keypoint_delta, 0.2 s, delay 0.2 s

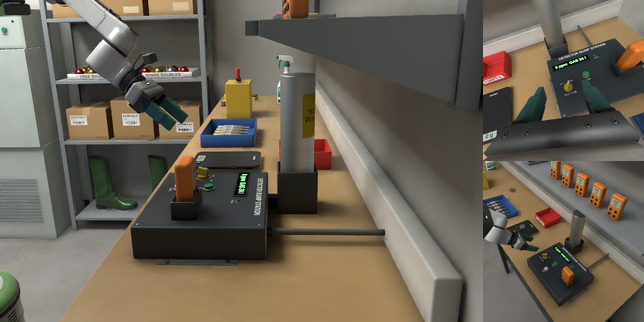R -168 218 1085, 74 64 -19, -25 0 -97, 70. Camera 434, -1 29 96, 100 3 0

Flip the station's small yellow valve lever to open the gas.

done
